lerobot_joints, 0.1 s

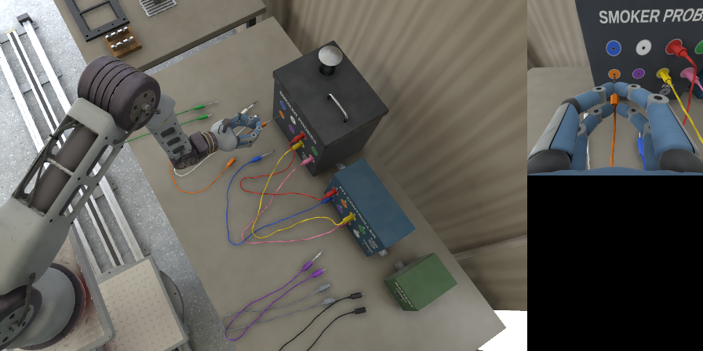R joints -30 72 106 28 -69 89, 764 246 125, 94 4 -34, 4 -100 0, 0, tips 18 -6 145, 18 6 144, -18 9 146, -18 -10 146. Torso joints 615. Base. Camera 538 -224 1175, 15 29 -95, 88 -47 0
{"j1.pos": -30.3, "j2.pos": 72.4, "j3.pos": 105.7, "j4.pos": 28.4, "j5.pos": -68.6, "j6.pos": 88.8, "grip.pos": 0, "thumb_x.pos": 18.2, "thumb_y.pos": -6.2, "thumb_z.pos": 144.6, "index_x.pos": 18.4, "index_y.pos": 5.7, "index_z.pos": 143.7, "middle_x.pos": -18.4, "middle_y.pos": 8.5, "middle_z.pos": 145.8, "ring_x.pos": -18.4, "ring_y.pos": -9.9, "ring_z.pos": 145.8, "t1.pos": 614.6, "forward.pos": 0.0, "left.pos": 0.0, "turn_left.pos": 0.0}

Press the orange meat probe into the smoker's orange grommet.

{"j1.pos": -30.1, "j2.pos": 72.5, "j3.pos": 105.0, "j4.pos": 28.2, "j5.pos": -68.0, "j6.pos": 88.4, "grip.pos": 0, "thumb_x.pos": 18.2, "thumb_y.pos": -1.3, "thumb_z.pos": 142.4, "index_x.pos": 18.4, "index_y.pos": -1.2, "index_z.pos": 140.8, "middle_x.pos": -18.4, "middle_y.pos": -3.2, "middle_z.pos": 140.7, "ring_x.pos": -18.4, "ring_y.pos": 2.0, "ring_z.pos": 140.8, "t1.pos": 614.6, "forward.pos": 0.0, "left.pos": 0.1, "turn_left.pos": 0.0}
